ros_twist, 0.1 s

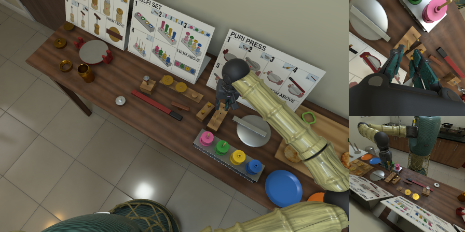R 612 -447 183, 0 0 -100, 11 99 0, 24. Base. Camera 207 -256 1043, 38 1 -93, -1 -100 -1

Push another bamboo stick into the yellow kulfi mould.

twist: {linear: {x: 0.001, y: 0.002, z: -0.118}, angular: {x: 0.01, y: -0.03, z: 0.00}}
gripper: {position: 0.024}
cmd_vel: {linear: {x: 0.000, y: 0.000}, angular: {z: 0.00}}
